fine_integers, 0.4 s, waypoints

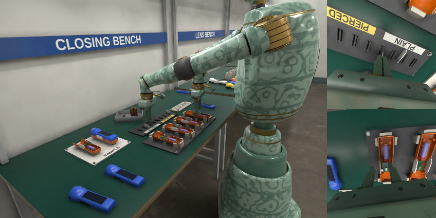R 338 -30 59, 2 -4 -100, 20 98 -4, 37. L 592 81 29, 0 0 -100, 21 98 0, 1. Base. Camera 248 1013 452, 25 -90 -35, -97 -25 -5
33764,-3027,5864,3088,31054,-670,3700,59195,8080,2895,-3338,-31235,18,105,0,0,0

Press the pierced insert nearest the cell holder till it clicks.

33347,-1606,5268,-2788,31072,-2273,3700,59161,8136,2937,-3337,-31234,25,0,8,-1,1
